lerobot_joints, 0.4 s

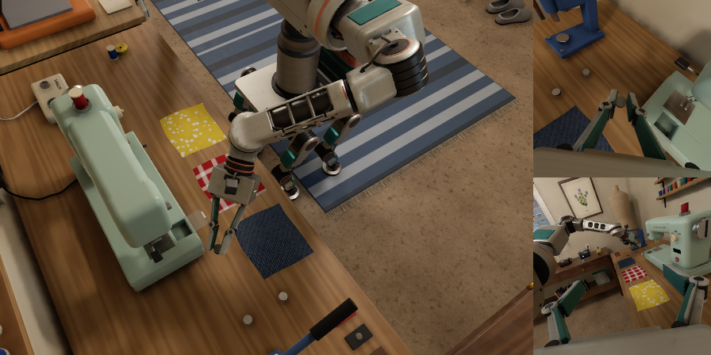R joints 44 32 -15 137 -109 72 -29, 466 -46 268, 17 98 -12, 98 -18 -10, 144. L joints -26 120 25 102 -137 62 71, 700 593 117, 58 40 -71, 57 -82 0, 19. Torso joints 172. Camera 838 980 1014, -31 -45 -84, -84 55 2
{"right_j1.pos": 44.3, "right_j2.pos": 31.8, "right_j3.pos": -14.5, "right_j4.pos": 136.8, "right_j5.pos": -109.4, "right_j6.pos": 71.9, "right_j7.pos": -29.4, "right_grip.pos": 100, "left_j1.pos": -26.2, "left_j2.pos": 120.5, "left_j3.pos": 24.7, "left_j4.pos": 102.4, "left_j5.pos": -137.4, "left_j6.pos": 61.6, "left_j7.pos": 70.6, "left_grip.pos": 14, "t1.pos": 171.6}

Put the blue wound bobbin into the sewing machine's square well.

{"right_j1.pos": 44.4, "right_j2.pos": 31.8, "right_j3.pos": -14.5, "right_j4.pos": 136.8, "right_j5.pos": -109.4, "right_j6.pos": 72.0, "right_j7.pos": -29.3, "right_grip.pos": 100, "left_j1.pos": -33.7, "left_j2.pos": 132.8, "left_j3.pos": 31.4, "left_j4.pos": 101.0, "left_j5.pos": -135.5, "left_j6.pos": 65.1, "left_j7.pos": 79.1, "left_grip.pos": 8, "t1.pos": 171.5}
